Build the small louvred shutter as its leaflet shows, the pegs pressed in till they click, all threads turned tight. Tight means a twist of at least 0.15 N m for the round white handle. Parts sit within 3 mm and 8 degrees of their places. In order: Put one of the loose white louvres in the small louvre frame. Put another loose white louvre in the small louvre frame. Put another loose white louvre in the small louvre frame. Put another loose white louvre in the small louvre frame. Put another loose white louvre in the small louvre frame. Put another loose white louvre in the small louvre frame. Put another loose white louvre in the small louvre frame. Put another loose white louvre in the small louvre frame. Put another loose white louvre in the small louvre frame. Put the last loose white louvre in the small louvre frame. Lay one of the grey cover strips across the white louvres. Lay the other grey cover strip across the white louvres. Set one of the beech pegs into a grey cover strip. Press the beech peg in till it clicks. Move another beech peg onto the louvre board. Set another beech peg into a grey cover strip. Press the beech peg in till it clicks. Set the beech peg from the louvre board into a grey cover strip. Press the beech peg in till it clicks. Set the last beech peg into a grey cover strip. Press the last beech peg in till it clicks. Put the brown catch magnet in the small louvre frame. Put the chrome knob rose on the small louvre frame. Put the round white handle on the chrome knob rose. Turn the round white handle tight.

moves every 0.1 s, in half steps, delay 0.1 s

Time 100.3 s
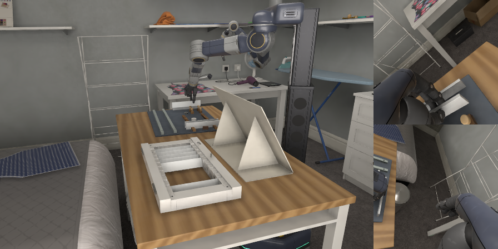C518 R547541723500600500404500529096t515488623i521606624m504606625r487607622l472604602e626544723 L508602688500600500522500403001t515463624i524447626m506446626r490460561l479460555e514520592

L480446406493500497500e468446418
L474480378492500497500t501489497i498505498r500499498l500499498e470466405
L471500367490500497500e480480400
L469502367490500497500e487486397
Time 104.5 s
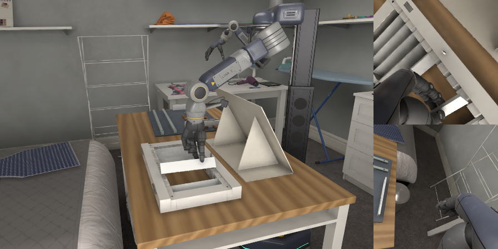C518 R546540723500600500404500529096t515488623i521606624m504606625r487607622l472604602e626544723 L510602463512582444522443421001t515463624i523447626m506446625r490458556l478458551e570506484

hold
hold
L502498500503498504500
L504498497507496507500
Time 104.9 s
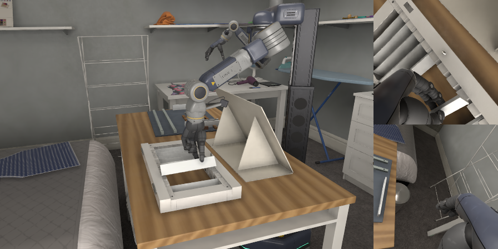C518 R547540723500600500404500529096t515488623i521606624m504606625r487607622l472604602e626544723 L510602463512582444523443421001t514463624i524447625m506446625r490457556l478458551e570506484

L506500497507496507500
L504504499
L504508497502498502500
L505510495
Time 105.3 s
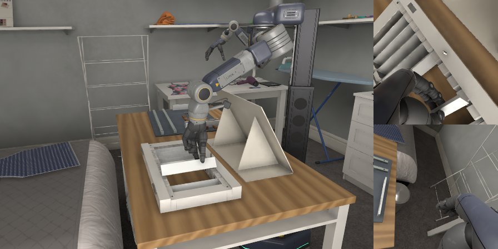C518 R547540722500600500404500529096t515488623i521606624m504606625r487607622l472604602e626544723 L510603462510585448526447419001t514463624i524447625m506446625r490457556l478458551e573507484

L505508495
L508504497t502489497m500506497
L506504497
L504506497500498498500
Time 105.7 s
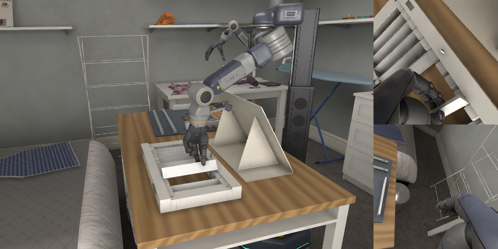C518 R546540723500600500404500529096t515488623i521606624m504606625r487607622l472604602e626544723 L511605461510585448527448419001t514463624i524447625m506446625r490457556l478458551e573509484

L502506498
L502506498502498498500
L502506498501498496500
L502506498
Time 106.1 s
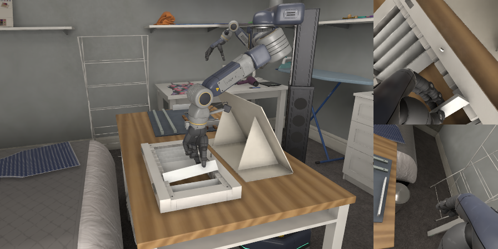C518 R547540723500600500404500529096t515488623i521606624m504606625r487607622l472604602e626544723 L511606461513585449527448419001t514463624i524448625m506446625r490457556l478458551e572510484

L505514493500502498500
L506518487
L505516489
Le494500501
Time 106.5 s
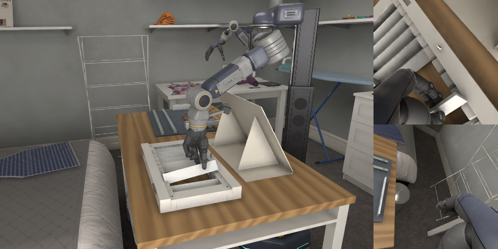C518 R547541723500600500404500529096t515488623i521606624m504606625r487607622l472604602e626544723 L511608459514585449526447419001t514464624i524448624m506447625r490457556l478458551e570512484

hold
hold
L501490508499504508500
L502480514498508516500
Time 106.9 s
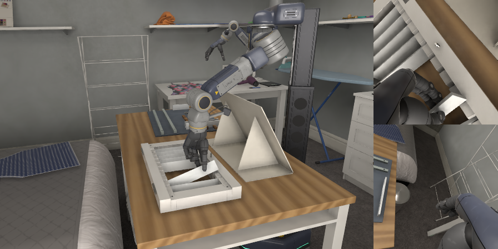C518 R547540723500600500404500529096t515488623i521606624m504606625r487607622l472604602e626544723 L511608459513585449526447419001t514464624i524448624m506447625r490457556l478458551e569512484

L504476512497512523500
L504478512496516527500
L503482510496514525500e555494500
L503488506497510519500e528480500
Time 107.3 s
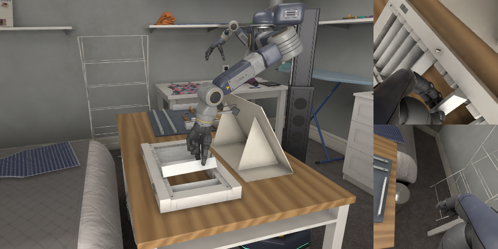C518 R547540723500600500404500529096t515488623i521606624m504606625r487607622l472604602e626544723 L511604462493584446527450418001t514464624i524448625m506447625r490457556l478458551e581509483

Re502498498 L502494502499506510500e508480501
hold
hold
hold
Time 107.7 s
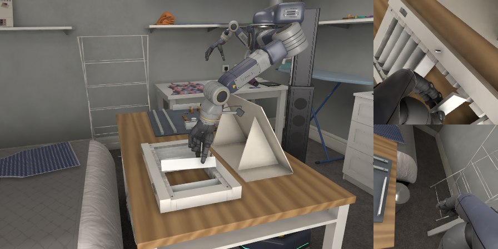C518 R546540723500600500404500529096t515488623i521606624m504606625r487607622l472604602e626544723 L511603462485583446527451417001t514464624i524448625m506447625r490457556l478458551e585506483

L502506500497498496500t502487496i499504499m500504498
L502512498497496494500
L501512494
L505510493
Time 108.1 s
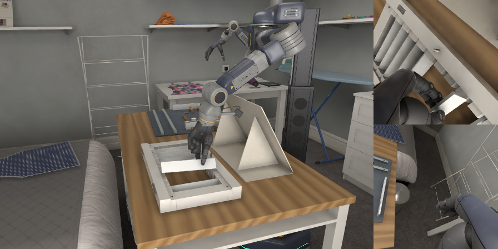C518 R547540723500600500404500529096t515488623i521606624m504606625r487607622l472604602e626544723 L511605462489583445527449418001t515463624i524447625m507446625r490457556l478458551e583506483

L506506497t502489496i498506497m499506497
L508504497
L508504497500498498500
L503506495
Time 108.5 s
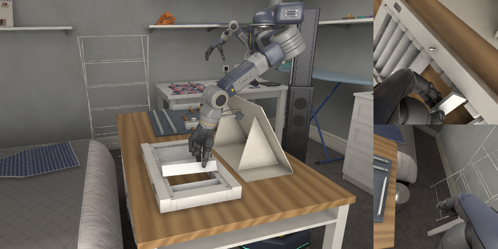C518 R547540723500600500404500529096t515488623i521606624m504606625r487607622l472604602e626544723 L512606460489583445528449419001t514463624i523447625m506446625r490457556l478458551e583508483

L502506498500498498500i499505499
L502506498502496498500
L502504498502498498500
L502504498500502498500
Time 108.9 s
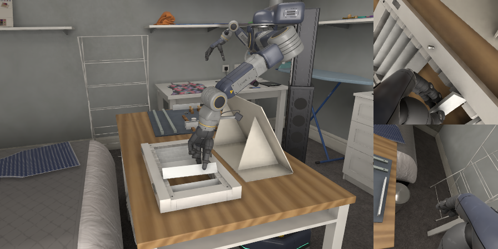C518 R546540723500600500404500529096t515488623i521606624m504606625r487607622l472604602e626544723 L512608460492583445528449419001t514463624i523447625m506446625r490457556l478458551e581509483

L503510493500502498500
L505514491
L505508493
hold
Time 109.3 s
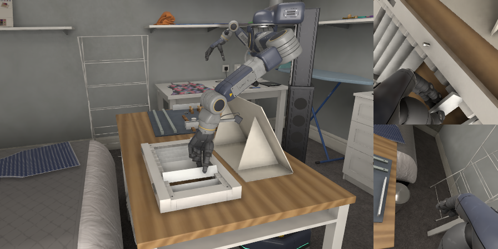C518 R546540723500600500404500529096t515488623i521606624m504606625r487607622l472604602e626544723 L512610458492583445527449418001t514463624i523447625m506446625r490457556l478458551e580511483

hold
hold
L503504495502500502500
L505510489504500501500
L506516487504500501500
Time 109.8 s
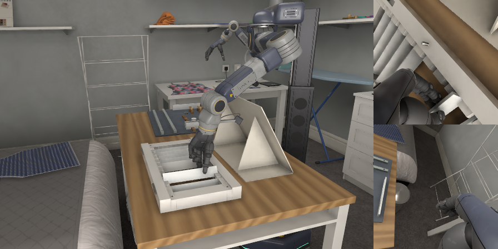C518 R547540723500600500404500529096t515488623i521606624m504606625r487607622l472604602e627544723 L512611458492584446527449418001t514463624i523447625m506446625r490457556l478458551e580512484

L504518487e494516501
L505514489500500500500e494508501
L505510493e496508501
L504504497e498506500
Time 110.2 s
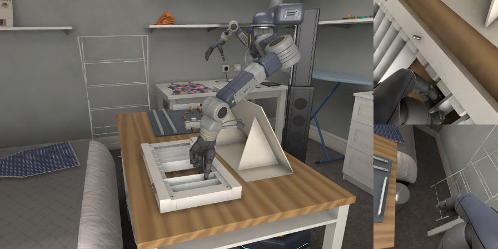C518 R547540722500600500404500529096t515488623i521606624m504606625r487607622l472604602e626544723 L513615455492585447527451417001t514463624i523447625m506446625r490457556l478458551e579516484

Le500504500
L502500500
hold
Lt502491497i499504498m500504498
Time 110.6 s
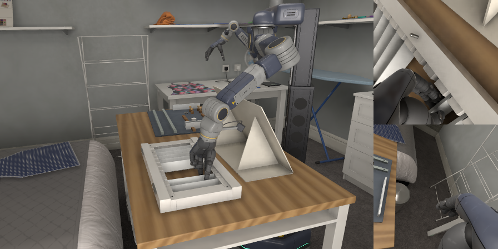C518 R547540723500600500404500529096t515488623i521606624m504606625r487607622l472604602e626544723 L513616455492585447527451417001t514463624i523447625m506446625r490457556l478458551e579517484

Lt501497499i500501499m500501499
Lt500501500i500499500m500499500
Lt500502500i500498500m500498500
Lt500503500i500497500m500497500
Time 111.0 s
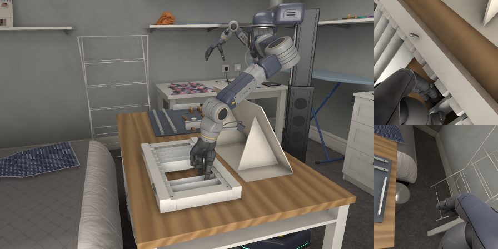C518 R546540723500600500404500529096t515488623i521606624m504606625r487607622l472604602e626544723 L513616455492585447527451417004t514465624i523446625m506445625r490457556l478458551e579517484

Lt500504500i500496500m500496500
Lt500503500i500494500m500495500r500501502l500501501
Lt501500500r500501504l500502504
L503494504r500502507l501502506
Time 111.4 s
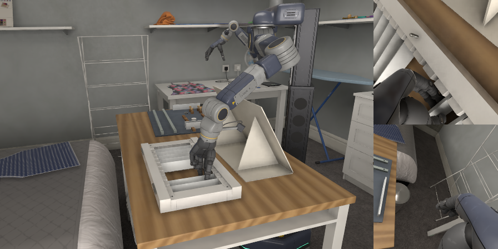C518 R547540723500600500404500529096t515488623i521606624m504606625r487607622l472604602e626544723 L513616455492585447527451417013t514469624i523441625m506440625r490458557l478459551e579517484

L504470516l500501504
L506442529r500500502l500500502e518448495
Re502500500 L500412540504500499500r500500502l500500502e518428497
L491400550508500499500r500500502e512424502
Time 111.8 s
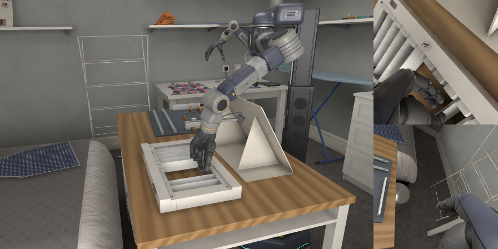C518 R547540722500600500404500529096t515488623i521606624m504606625r487607622l472604602e626544723 L513604460492585448527452417013t515467624i523439625m506439625r490459563l478460557e583507483

L475422578508500499500r500500502e492440503
L461454607508500499500r500500502l501500501e474458504
L453472620510500499500e456468504
L451476622510500499500e448474505
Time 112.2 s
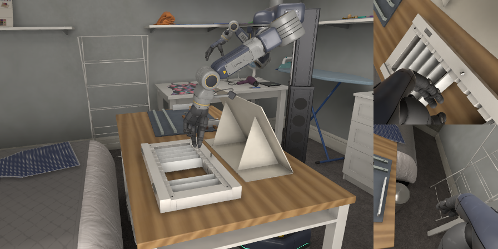C518 R547540723500600500404500529096t515488623i521606624m504606625r487607622l472604602e626544723 L507592479493588453526456414013t515467624i523439625m506439625r490459565l478460558e581497484

L451474622508502499500l500501501e445476508
L455474624508502499500e435474513
L455474624508500499500e434480516
L453474622508500499500e428484520
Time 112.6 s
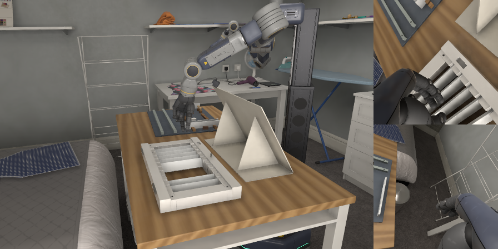C518 R547540723500600500404500529096t515488623i521606624m504606625r487607622l472604602e626544723 L496587506494591458525461412013t515467624i523439625m506439625r490460566l478461559e568491486

L453476620510500501500e427486525
L455476622510500501500e429502524
L457476623508500499500e427516527
L459478625508500499500e424510535
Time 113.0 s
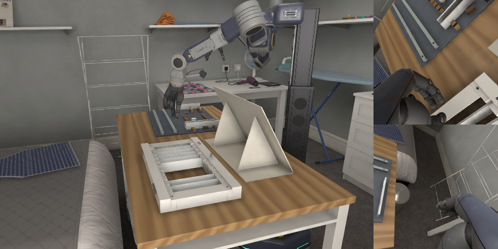C518 R546540723500600500404500529096t515488623i521606624m504606625r487607622l472604602e626544723 L485582534494593464525466409013t515467624i523439625m506439625r490460566l478461560e552489492

L466482626510500499500e427520537
L470486628510502501500e429526541
L478490628508502501500e429516551
L486494629508500499500e428504563
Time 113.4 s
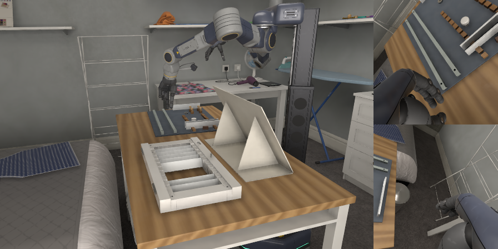C518 R547540723500600500404500529096t515488623i521606624m504606625r487607622l472604602e627544723 L478578563495595470524472407013t515467624i523439625m506439625r490460566l478461560e536493500

L495498632510500499500e433508566
L501502631510500501500e438510572
L509508630510500501500e442508577
L517512629510502499500e447512582
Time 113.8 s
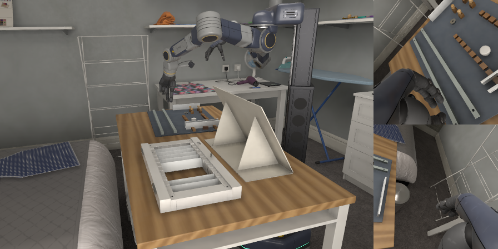C518 R547540723500600500404500529096t515488623i521606624m504606625r487607622l472604602e627544723 L477579593496597476524478405013t515467624i523439625m506439625r490460566l478461560e521494515

L524516628508502499500e454512585
L530520627508500501500e459516591
L534522624510500501500e466518590
L540526622510500499500e473518595
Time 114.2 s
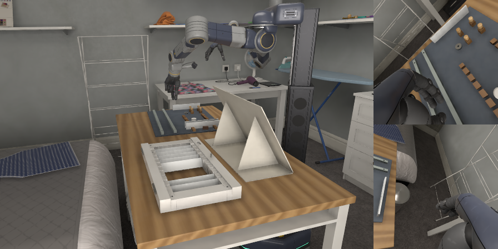C518 R547540723500600500404500529096t515488623i521606624m504606625r487607622l472604602e627544723 L483583622497598482523483404013t515467624i523439625m506439625r490460566l478461560e510496535

L542526621508500499500e480522600
L542526621508500501500e487528605
L540526622510500501500e495532606
L542526621510500501500e505532602
